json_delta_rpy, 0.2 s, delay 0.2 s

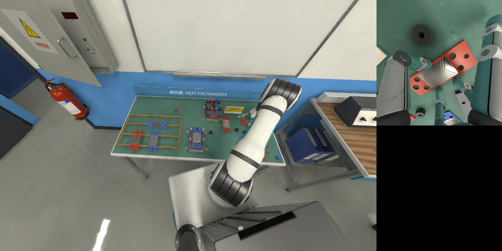R 456 -493 13, 0 0 -100, -94 34 0, 61, tips 0 -38 140, 113 -36 129, 23 31 140, -22 31 140, -113 -36 130. Base. Camera 12 164 829, 56 -16 -82, -27 -96 0

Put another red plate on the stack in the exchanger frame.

{"arm": {"position": {"x": -0.3, "y": 0.4, "z": -1.6}, "grip": 0.37, "middle": {"middle_x": -1.2, "middle_y": -2.3, "middle_z": -1.5}, "ring": {"ring_x": 0.9, "ring_y": -2.2, "ring_z": -2.1}}}
